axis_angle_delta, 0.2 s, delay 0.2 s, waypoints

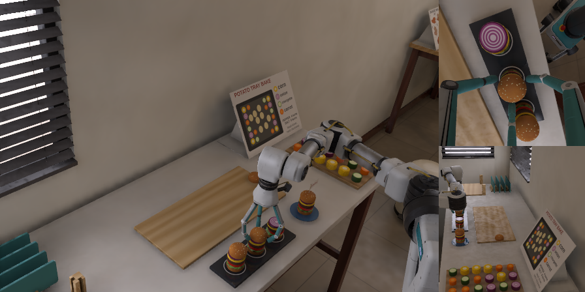R 505 -143 84, 0 0 -100, -25 97 0, 64, tips 0 -39 199, 33 19 200, -33 19 199. Base. Camera 425 960 1113, 18 -82 -54, -96 -27 9

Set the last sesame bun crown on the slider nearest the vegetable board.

position: 0.0 -0.2 2.2; rotation: 0.45 0.89 -0.01 0.5; gripper: 6.7; thumb: 0.0 -0.2 0.0; index: 0.2 0.1 0.0; middle: -0.2 0.1 0.0
base: 0.0 0.0 0.0
